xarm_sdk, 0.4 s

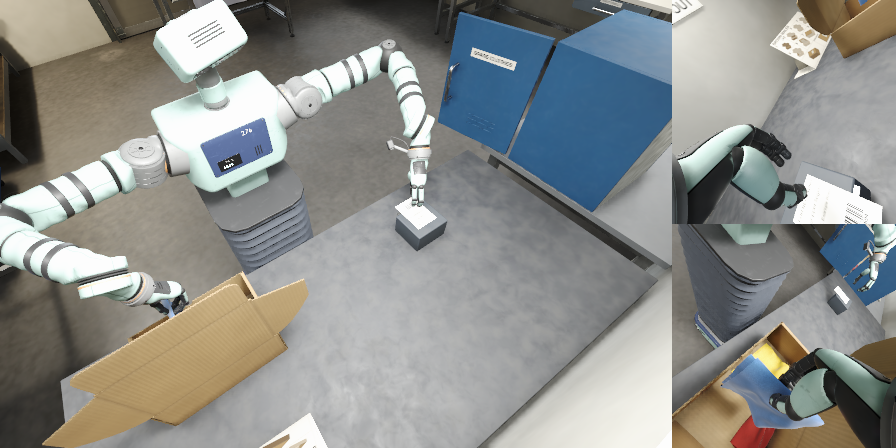R 397 -332 240, 1 -38 -93, -3 93 -38, 2, tips 13 34 103, 17 48 105, 4 48 105. L 426 369 172, 7 -5 -100, -85 52 -9, 35, tips 13 -16 104, 18 -63 105, 3 -63 105. Base. Camera 884 -138 925, -54 28 -79, 54 84 -7
right.set_servo_cartesian([397.1, -332.1, 239.8, -157.8, 0.1, -178.2])
right.set_gripper_position(16)
right.move_thumb(13.1, 33.9, 103.1)
right.move_index(17.1, 47.7, 104.7)
right.move_middle(3.7, 48.3, 104.6)
left.set_servo_cartesian([425.6, 369.2, 172.1, -175.1, -0.2, -121.6])
left.set_gripper_position(366)
left.move_thumb(12.9, -15.9, 104.1)
left.move_index(18.1, -63.1, 105.5)
left.move_middle(3.2, -63.4, 105.4)
base.move(0.0, 0.0, 0.0)

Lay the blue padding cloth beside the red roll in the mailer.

right.set_servo_cartesian([396.8, -363.5, 214.6, -156.0, 0.1, -178.2])
right.set_gripper_position(5)
right.move_thumb(14.1, 39.3, 101.2)
right.move_index(17.6, 43.8, 103.7)
right.move_middle(3.8, 46.5, 103.9)
left.set_servo_cartesian([425.5, 369.1, 172.2, -175.0, -0.2, -121.6])
left.set_gripper_position(369)
left.move_thumb(13.1, -16.1, 104.1)
left.move_index(18.0, -62.8, 105.4)
left.move_middle(3.3, -63.5, 105.3)
base.move(0.0, -0.2, 0.0)
